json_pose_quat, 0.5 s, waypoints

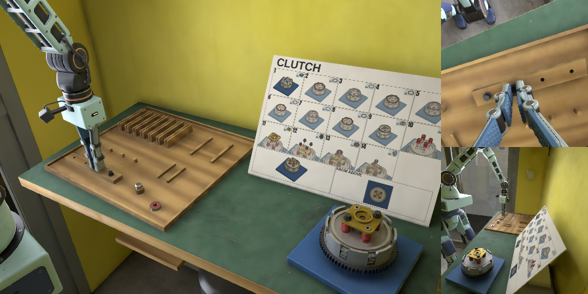R 368 282 43, 0 0 -100, -11 99 0, 9. Base. Camera 8 -545 610, 59 60 -54, 69 -72 -6
{"arm": {"position": [0.368, 0.282, 0.043], "rotation": [0.002, 0.053, -0.999, 0.000], "gripper": 0.009}, "base": [0.000, 0.000, 0.000]}

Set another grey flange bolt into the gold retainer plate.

{"arm": {"position": [0.370, 0.275, 0.083], "rotation": [0.002, 0.060, -0.998, -0.001], "gripper": 0.000}}
